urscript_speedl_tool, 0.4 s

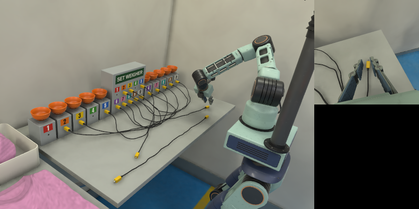R 394 641 1495, 41 71 57, 81 0 -58, 28. Camera 1518, 5 42 90, 99 -11 0

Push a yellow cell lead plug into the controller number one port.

speedl(in_tool([-0.039, -0.001, 0.039, -0.05, 0.00, 0.05]), a=5)
rq_move(205)
